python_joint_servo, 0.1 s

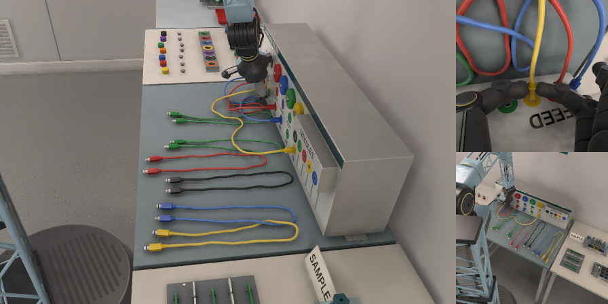R joints 13 76 0 92 -59 -20 -22, 800 -80 895, 43 21 -88, 27 90 35, 8, tips 0 -17 157, 30 97 175, 0 15 161, -30 95 176. Torso joints 857. Camera 34 -1026 1566, 44 65 -62, 84 -54 3
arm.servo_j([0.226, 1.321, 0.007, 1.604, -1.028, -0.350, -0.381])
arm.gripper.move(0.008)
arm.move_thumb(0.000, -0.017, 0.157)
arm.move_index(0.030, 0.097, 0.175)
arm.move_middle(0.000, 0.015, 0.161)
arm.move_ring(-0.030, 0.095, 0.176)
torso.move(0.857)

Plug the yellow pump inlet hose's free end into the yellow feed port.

arm.servo_j([0.227, 1.321, 0.013, 1.602, -1.017, -0.341, -0.366])
arm.move_thumb(0.000, -0.019, 0.158)
arm.move_index(0.030, 0.122, 0.160)
arm.move_middle(0.000, 0.016, 0.160)
arm.move_ring(-0.030, 0.119, 0.162)
